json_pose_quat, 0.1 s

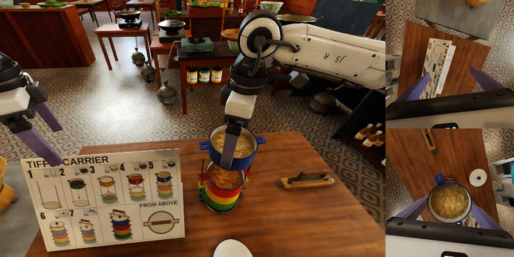R 429 -153 1034, 0 0 -100, -87 50 0, 124. L 493 312 1038, 0 0 -100, 92 39 0, 128. Base. Camera 153 -11 1358, 73 -10 -68, -13 -99 0
{"right": {"position": [0.429, -0.153, 1.034], "rotation": [0.000, -0.500, 0.866, -0.001], "gripper": 0.124}, "left": {"position": [0.493, 0.312, 1.038], "rotation": [0.001, 0.550, 0.835, -0.001], "gripper": 0.128}, "base": [0.000, 0.000, 0.000]}

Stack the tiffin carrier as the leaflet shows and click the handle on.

{"right": {"position": [0.429, -0.153, 1.031], "rotation": [0.001, -0.500, 0.866, -0.001], "gripper": 0.100}, "left": {"position": [0.492, 0.312, 1.038]}}
